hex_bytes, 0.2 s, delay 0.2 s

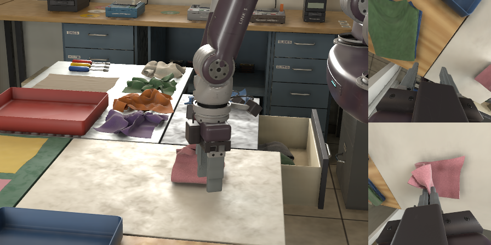R 55 580 1377, -7 91 -40, 17 40 90, 7. L 56 483 1010, 0 100 0, -23 0 97, 56. Base. Camera 1456, 1 34 94, 100 -2 0

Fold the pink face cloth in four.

7FC8938478897F97FFF05800800800800800800665800800800
